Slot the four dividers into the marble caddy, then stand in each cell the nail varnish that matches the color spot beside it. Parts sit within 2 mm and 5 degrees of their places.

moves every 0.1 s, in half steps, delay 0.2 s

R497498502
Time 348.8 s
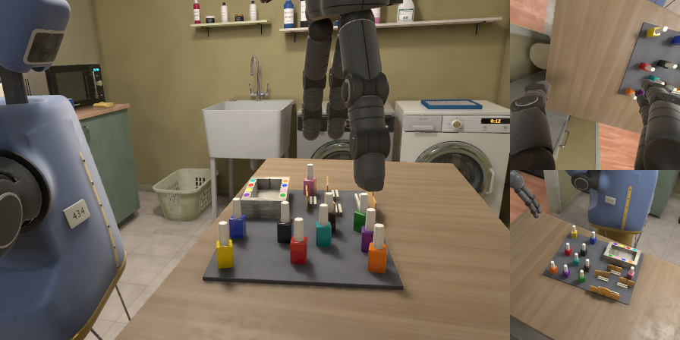C517 R520521343500600500498500600152t500408677i515590678m485590678e412436310

hold
Re505500490
R499498503e508496486
Re509490480
Re510488478
Re511486475
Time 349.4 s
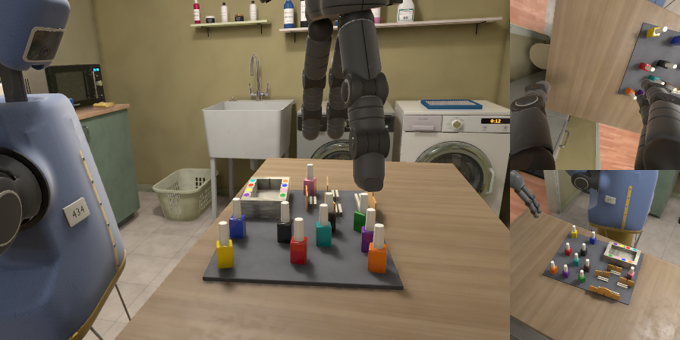C517 R520521343500600500498500600152t500408677i515590678m485590678e413435308

Re510484473
Re511482472
Re513480471
Re513480471
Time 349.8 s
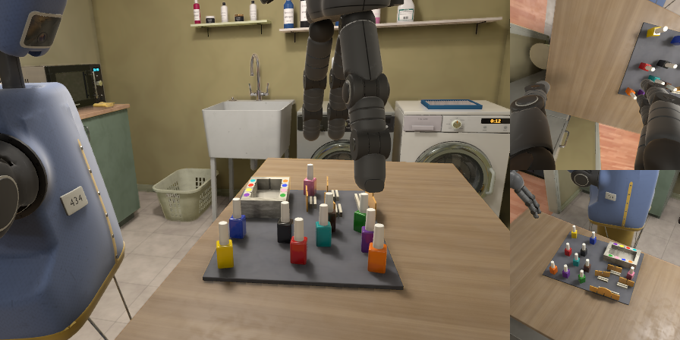C517 R520521343500600500498500600152t500408677i515590678m485590678e414430304

Re512480474
Re512482477
Re511484479
R497496502e509488483
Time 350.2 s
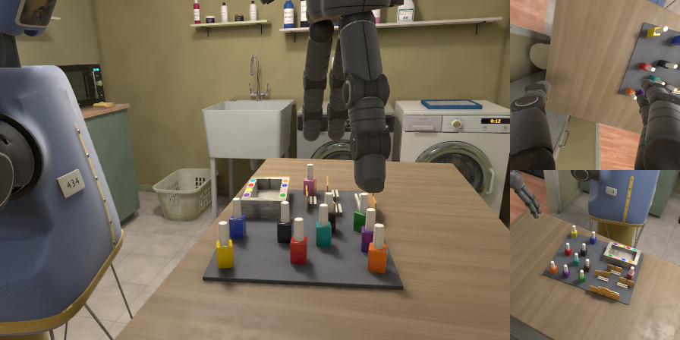C517 R520521343500600500498500600152t500408677i515590678m485590678e417425299

Re507490484
hold
Re505498492
hold
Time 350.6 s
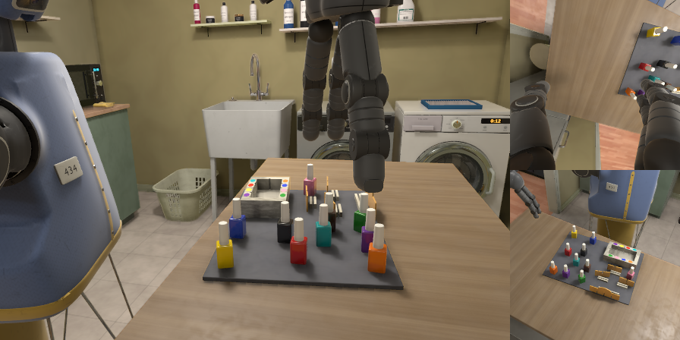C517 R520521343500600500498500600152t500408677i515590678m485590678e418422297

hold
hold
B500501500
B500507500
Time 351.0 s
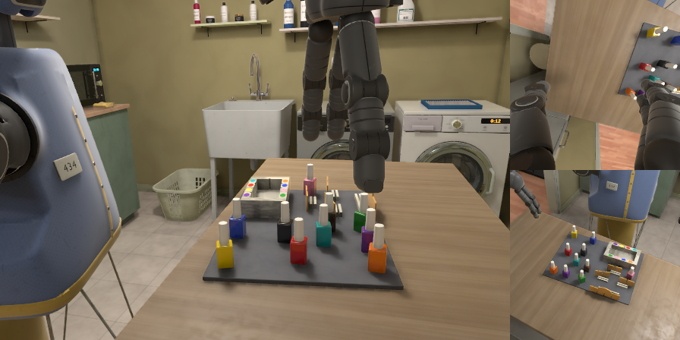C517 R520521343500600500498500600152t500408677i515590678m485590678e418422297

B500517500
R498494508 B500527500
B500537500
B500545500
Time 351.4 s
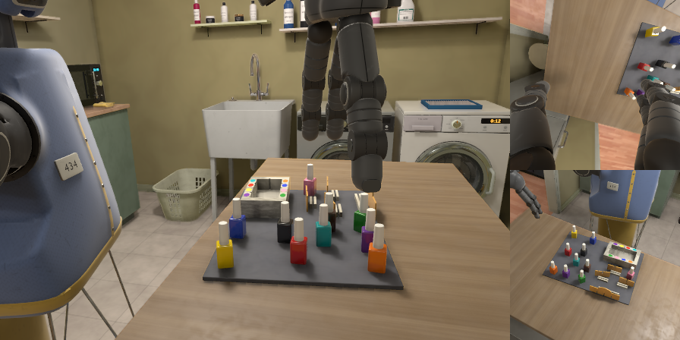C517 R520521347500600501498499600152t500408677i515590678m485590678e418422304

B500553500
B500559501
B500564501
B500568500
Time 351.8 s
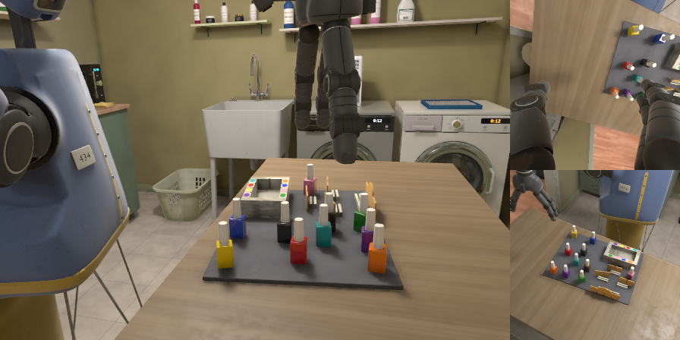C517 R519521367500600500498500600152t500408677i515590678m485590678e418422325

B500572500
B500571500
B500571501
B500567501
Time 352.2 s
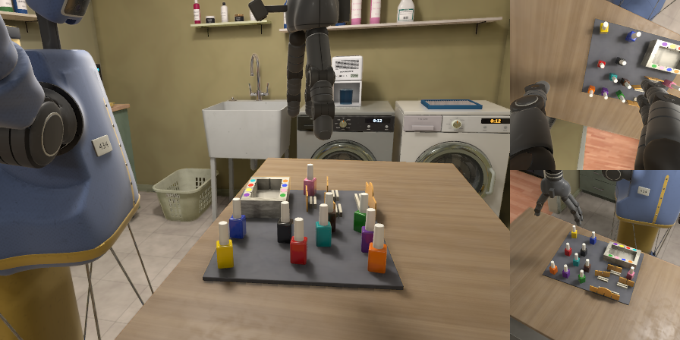C517 R519521396500600500498500600152t500408677i515590678m485590678e417422354

B500564500
B500559500
B500551500
B500544500
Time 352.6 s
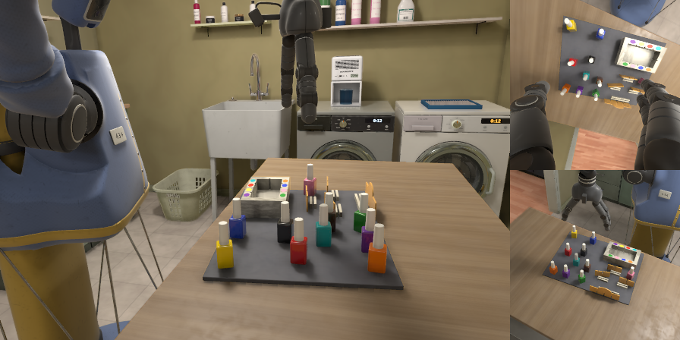C517 R519521424500600500498500600152t500408677i515590678m485590678e417422381

B500536500
B500525501
B500515500
hold
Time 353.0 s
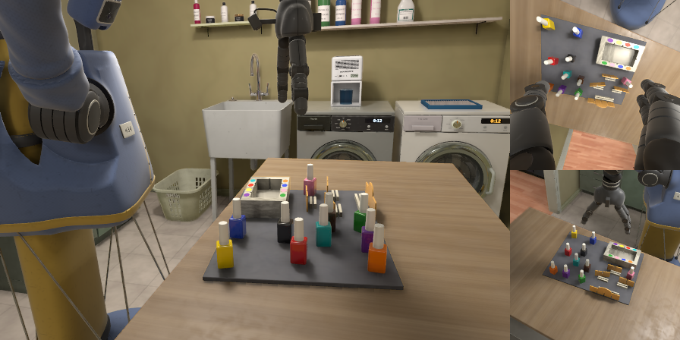C517 R519521442500600500498500600152t500408677i515590678m485590678e417422396

hold
hold
hold
hold
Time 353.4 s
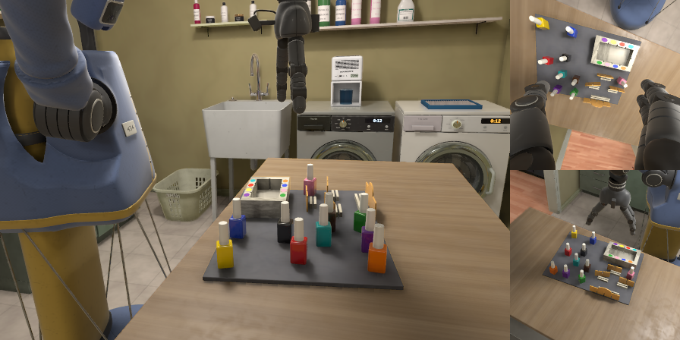C517 R518521443500600500498500600152t500408677i515590678m485590678e416422398

hold
hold
hold
R500498507t500506500i500494500m500494500
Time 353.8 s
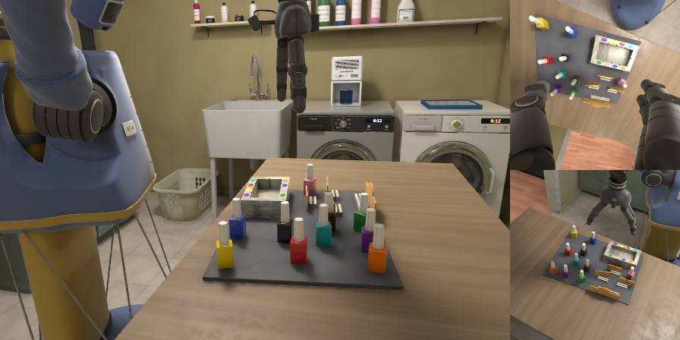C517 R518520444500600500498500600152t500408677i515590678m485590678e417422398

R503498512t500512500i500488500m500488500
R505502520502500499500t500511500i500489500m500489500
R508506525504500500500t500510499i500490499m500490499
R512512532504500500500t500507499i500490499m500490499
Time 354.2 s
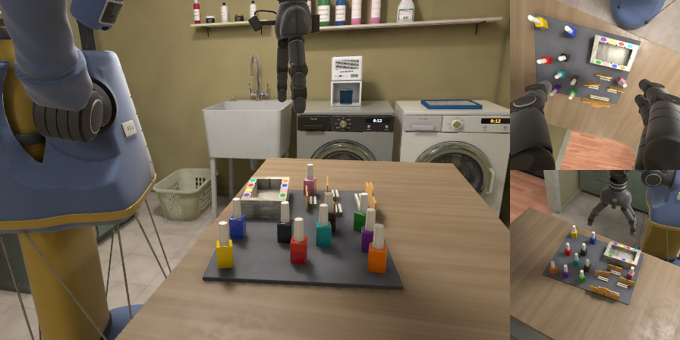C517 R519521445500600500498500600142t500417677i515581679m485581679e418422398

R518518541504500500500t500506500i500489500m500489500
R522524548507500500500t500506500i500488500m500488500
R521528550509500499500t500507500i500488500m500488500
R521532550509500499500t500508500i500488500m500488500e545534482
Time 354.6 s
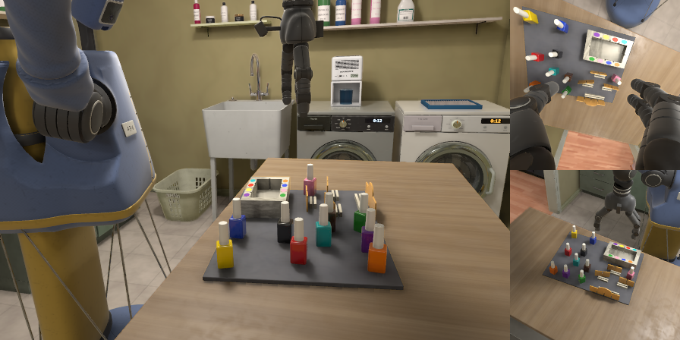C517 R523524452500600503498497600121t500426677i515569678m485569678e424424399

R520536549508500498500t500508500i500488500m500488500e557550470
R521540546506500499500t500508500i500488500m500488500e556550473
R520542544507500500500t500509500i500488500m500488500
R517544544507500500500t500509500i500488500m500488500
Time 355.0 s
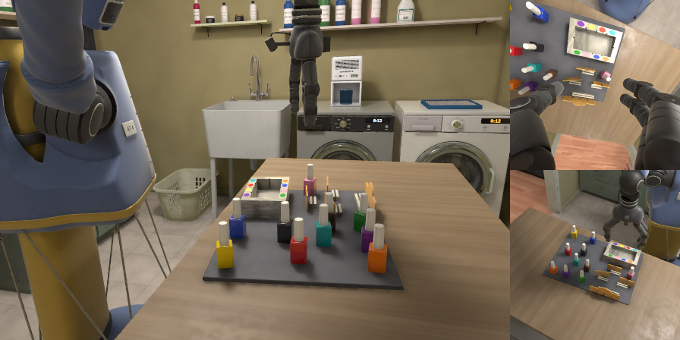C517 R528532463500600509498491600097t500435677i515555678m485555678e435431396

R514546538506502499500t500510500i500488500m500488500
R511548530505502497500t500509500i500488500m500488500
R509546523505500497500t500511500i500488500m500488500
R505542516t500512500i500488500m500488500
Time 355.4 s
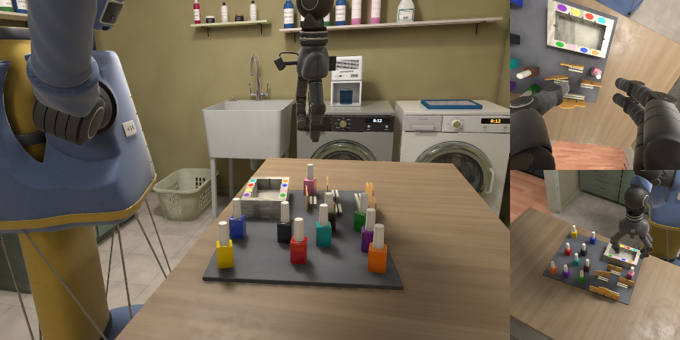C517 R532542471500599512499488599072t500446677i515541678m485541678e443436395

R503536512t500512500i500488500m500488500
R500528507t500512500i500490500m500490500
R499520505t500512500i500495500m500495500
R498514504t500512500i500496500m500496500
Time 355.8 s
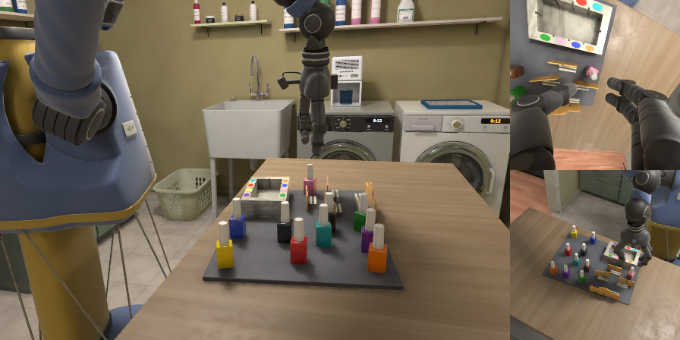C517 R534552474500599514499486599045t500460677i515527678m485527678e447439395

R498510501t500512500i500498500m500498500
R498504501501500502500t500504499i500495499m500495499
Rt500503500i500499500m500499500
R497496502500500500500t500504499i500497499m500497499
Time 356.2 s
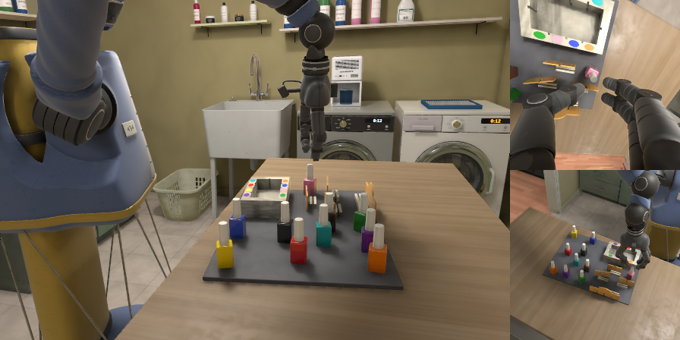C517 R534555474500599514499486599025t500474677i515522678m485522678e448440394

Rt500510497i500494498m500494498
R498498504t500501500i500501500m500501500
R499504505502500499500t500499501i500503501m500503501
R500510507
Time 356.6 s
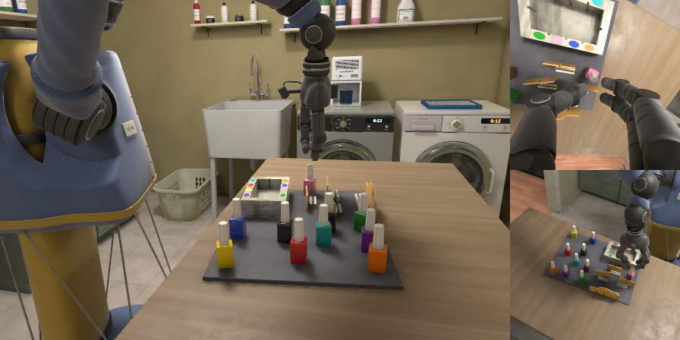C517 R534555474500599515499485599015t500480675i515517677m485517677e448440394

R499514505
R499512505
R498506504
hold
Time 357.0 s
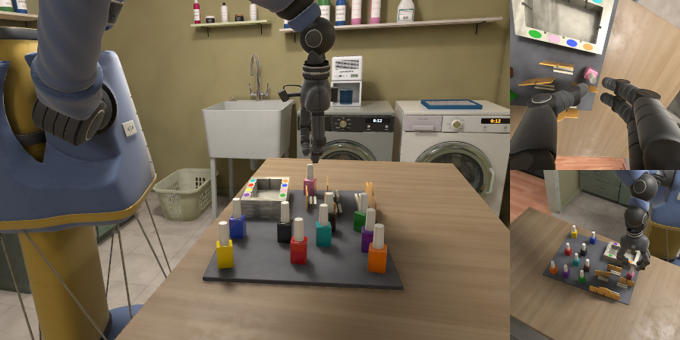C517 R534558475500599515499485599022t500477677i515521678m485521678e449442394

hold
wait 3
R498496504
R496494505
hold
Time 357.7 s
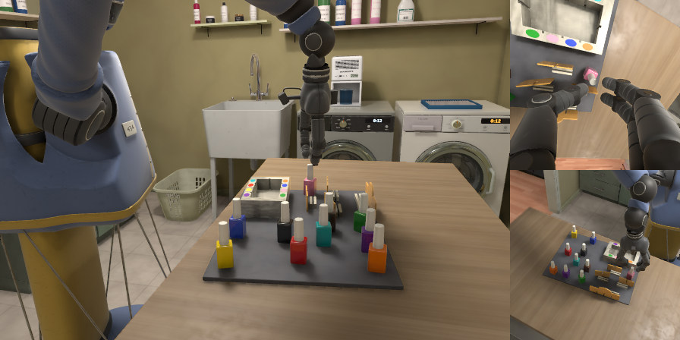C517 R534558475500599516499484599022t500477677i515521678m485521678e449442394

hold
hold
R500506500501500502500
R500516500e512520488
R500526500
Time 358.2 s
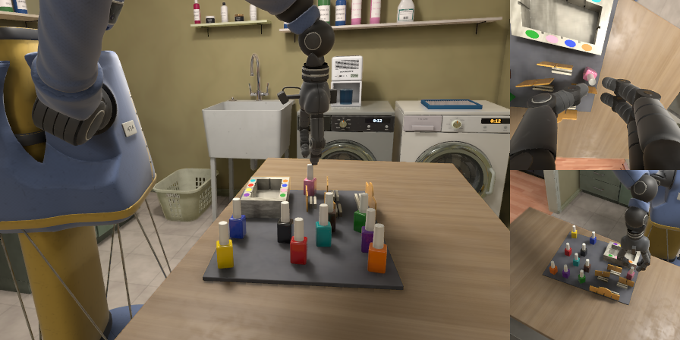C517 R534558475500599516499484599022t500477677i515521678m485521678e450442394

R498532501
R497526502
R497516502
hold
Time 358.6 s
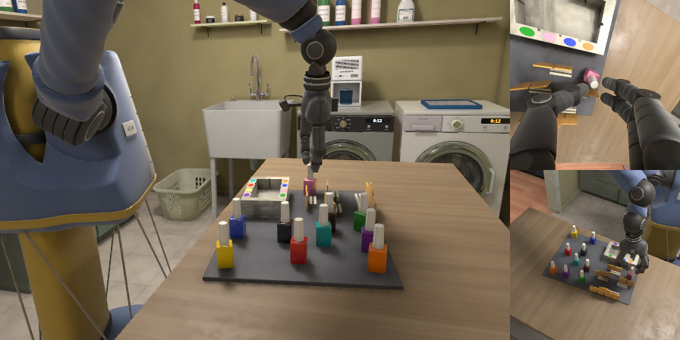C517 R534564475499599516499484599022t500477677i515521678m485521678e452446392

hold
hold
R499500503
R501502502
R501502502501498502500
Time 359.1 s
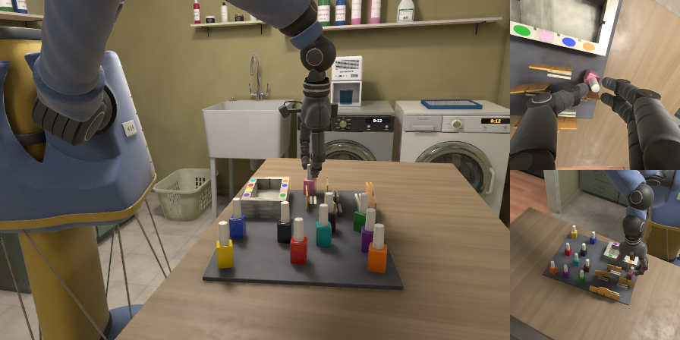C517 R534566475499599516499484599022t500477677i515521678m485521678e453446392

hold
R499498503500500500500
hold
R497496502t500504500i500496500m500496500
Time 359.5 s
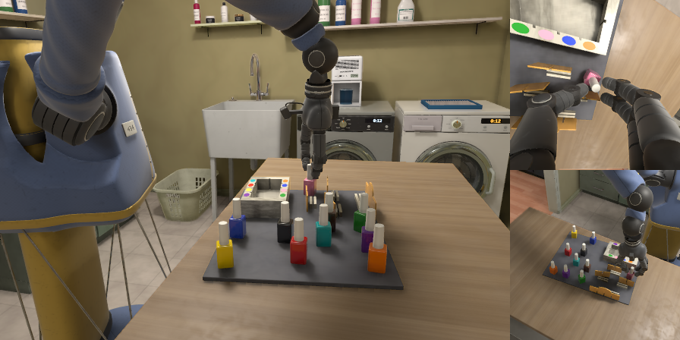C517 R534567475498599517498483599022t500477677i515521678m485521678e454446393

Rt500505500i500495500m500495500
Rt500505500i500495500m500495500
Rt500505500i500495500m500495500
Rt500502500i500499500m500499500
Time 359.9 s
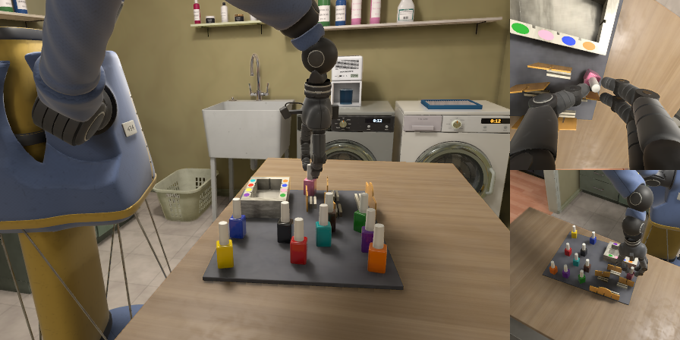C517 R534566475499599516498484599015t500481677i515518678m485518678e453446392

Rt500505499i500496499m500496499
Rt500505497i500496498m500496498
R499496503
R499492503t500505498i500494498m500497499
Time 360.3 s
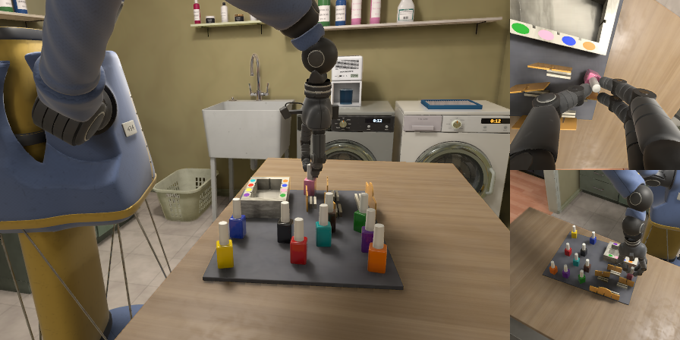C517 R534566475499599516498484599009t500484677i515516678m485514678e453446392

R498484501
R497476499
R494458490
R490444476
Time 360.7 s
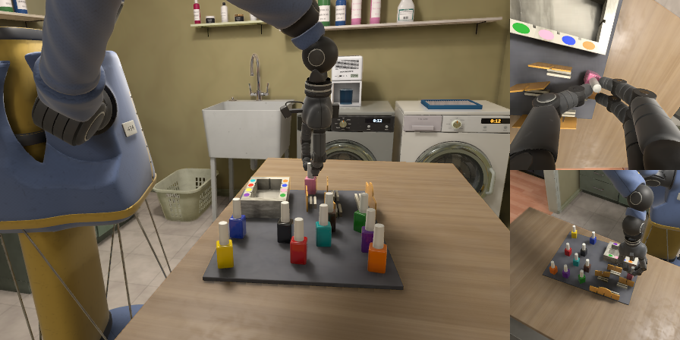C517 R534565475499599516498484599006t500485676i515515678m485511676e452445393

R484442447
R481454423
R478470406e443516453
R478484401e445522451
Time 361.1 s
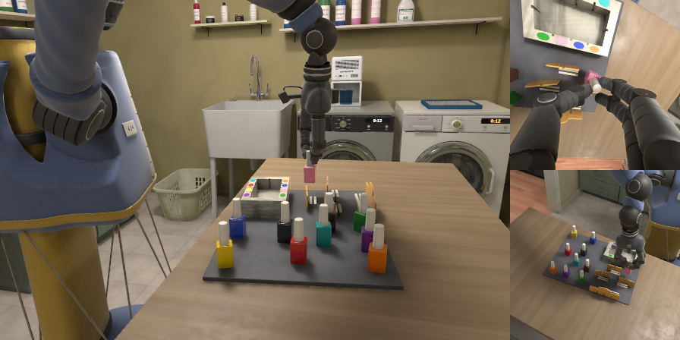C517 R532555467499599517498483599005t500485676i515515678m485511676e442443388

R477496400e448526452
R477506400e451528455
R478520406496502500500e460534457
R480534416e470536462
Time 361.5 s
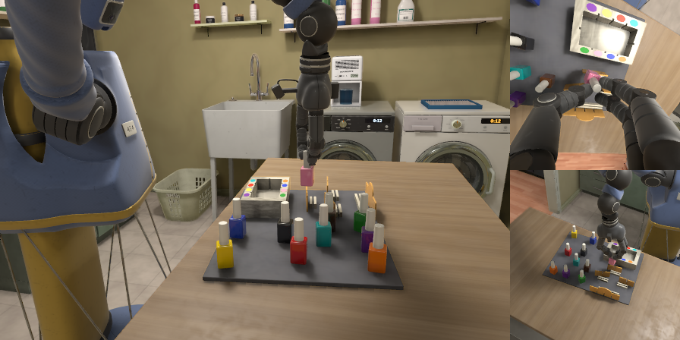C517 R528552446499598517498483598005t500485676i515515678m485511676e430448377

R484542439
R490544460
R495534484
R496522498
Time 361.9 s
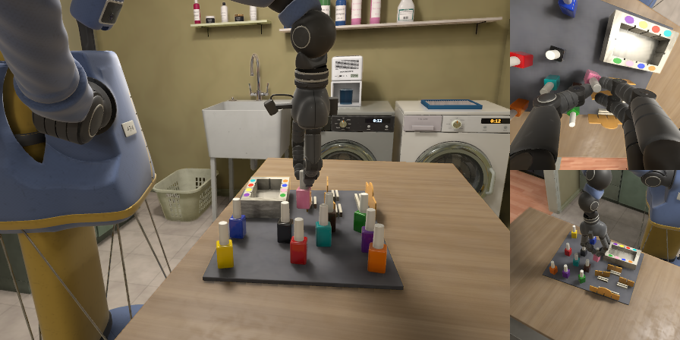C517 R524560430499599517499483599005t500485676i515515678m485510676e425455371

R497508502
hold
hold
hold
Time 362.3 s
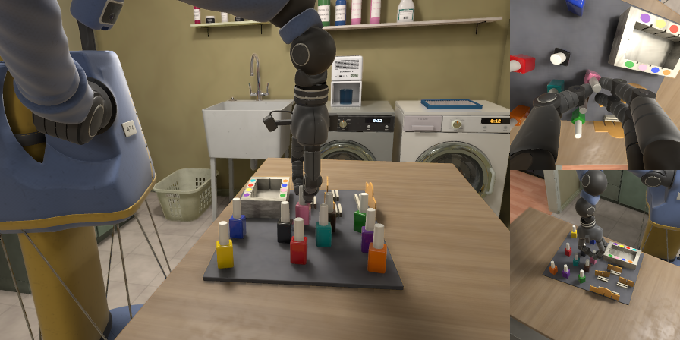C517 R524564428499599516499484599005t500485676i515515678m485510676e425457370

R503502501502500503500
R504508500504500507500
R504512500
R500510500501500502500
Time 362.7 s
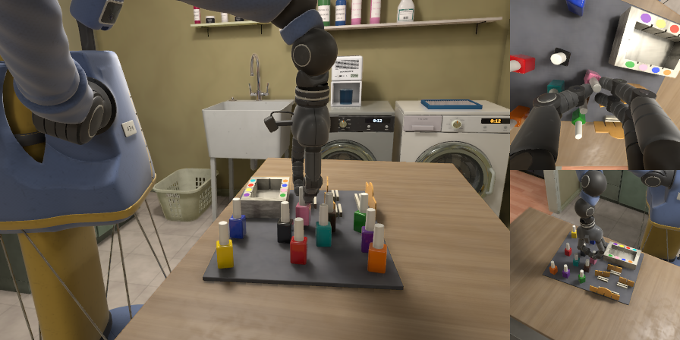C517 R524566428497598517499483598005t500485676i515515678m485510676e427457371

R497504502
hold
hold
Rt500502499i500495498
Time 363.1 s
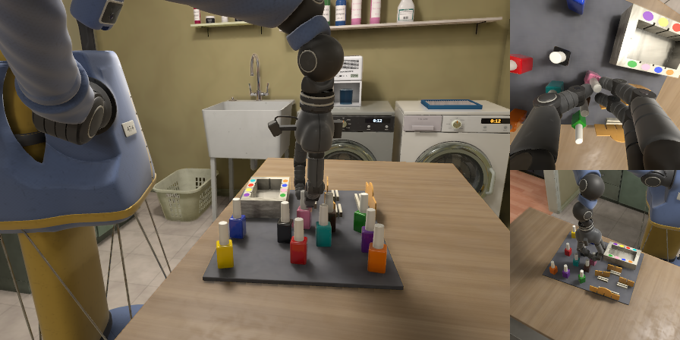C517 R525567428496598518500482598005t500486676i515515678m485510676e428457371

R497502502t500501500i500498500
R497502502t500499500i500501500m500501500
Rt500498500i500502500m500503500
Rt500496500i500504500m500504500
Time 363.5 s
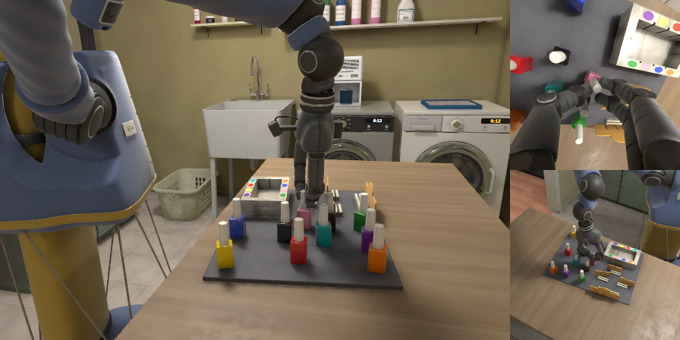C517 R525567428496598518500482598006t500485676i515516678m485511676e428457371

Rm500504500
Rt500497500
Rt500498500m500503500
Rt500498501m500503501
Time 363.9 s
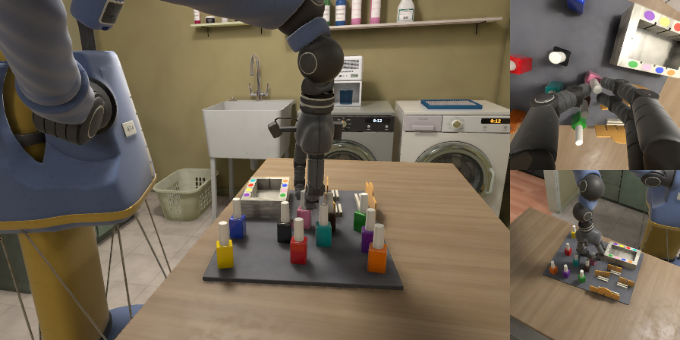C517 R525568428496598518500482598014t500481676i515520678m485515676e428457371

Rm500504501
R498498501
Rt500499500m500502501
hold
R498498504m500501501
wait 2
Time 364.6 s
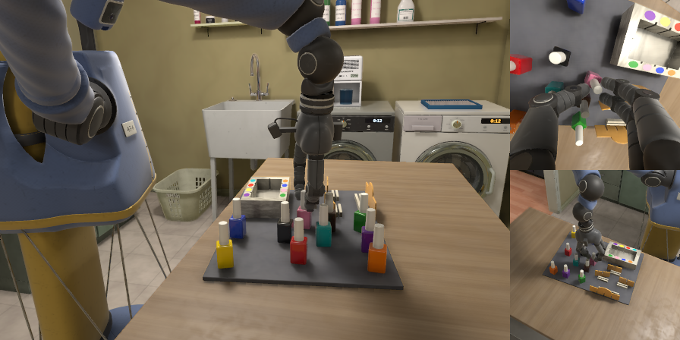C517 R525568428496598518500482598018t500479676i515520678m485519678e428457370

hold
R498484501t500501500i500499500m500499500
R499468503500498500500t500504499i500497499m500496499
R502448511500492500500t500501500i500499500m500499500
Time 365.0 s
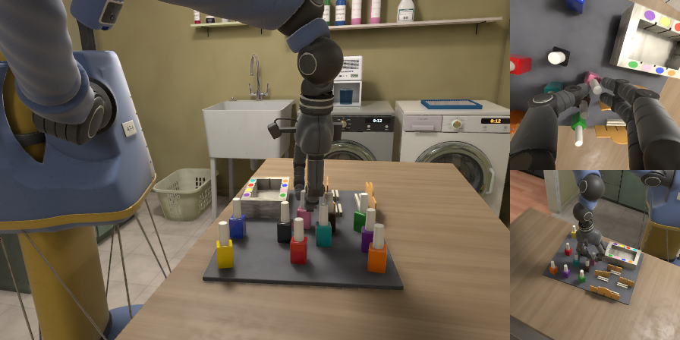C517 R525567428496598518500482598018t500479676i515520678m485520678e428457371

R505434520499484498500t500503499i500497499m500497499
R516436542496464498500t500501500i500498500m500499500
R526450562496446498500i500499500m500498500
R531468575498436497500t500504499i500497499m500496499
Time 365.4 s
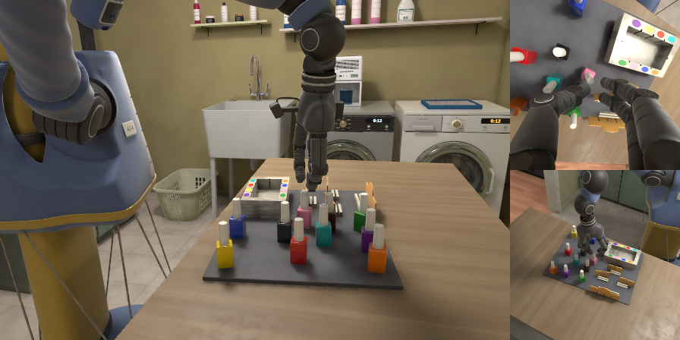C517 R526555432495599516486483597013t500482676i515517677m485517678e429448377

R533480578500434496500t500500501i500500501m500500501
R531492575499434494500t500501500i500499500m500499500e564482555
R529500576499432494500t500498501i500501501m500502501e568500543
R529510576501432495500m500501500e570512535
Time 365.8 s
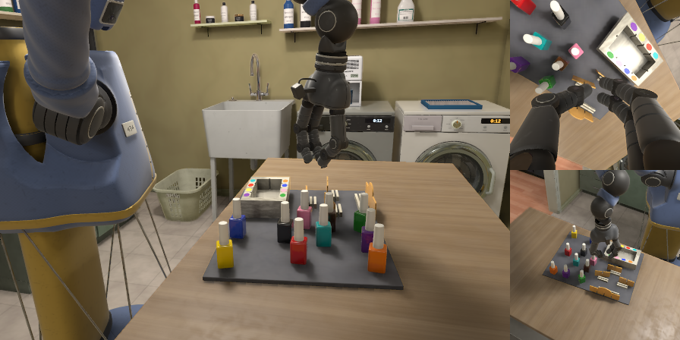C517 R534551448491599511442486580010t500483676i515516678m485516678e442438393

R530516577501434495500e572518534
R529530576500434493500e574536525
R528542570500438493500e571538525
R519552551502454496500e561548508
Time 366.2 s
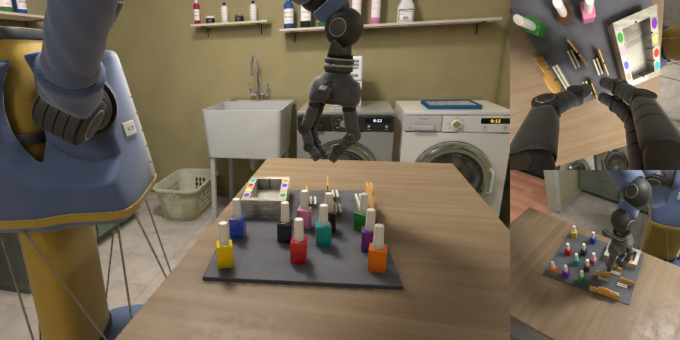C517 R541556463490599506410489543012t500482676i515517678m485516678e457441401

R512554535502470496500e549550496
R504544514501486497500e529540490
R499526505
R498510504
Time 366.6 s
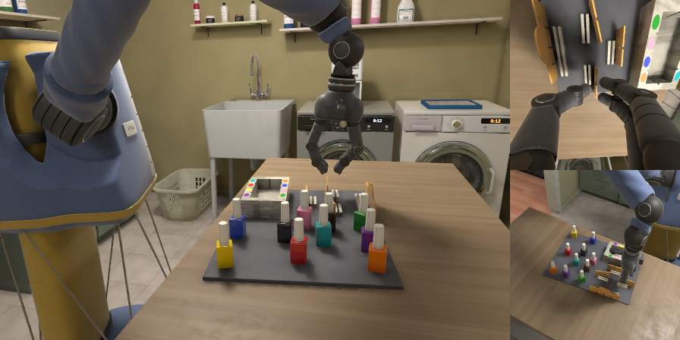C517 R544567471491600504402490519012t500482676i515517678m485516678e467449402

hold
R498496501
hold
hold
hold
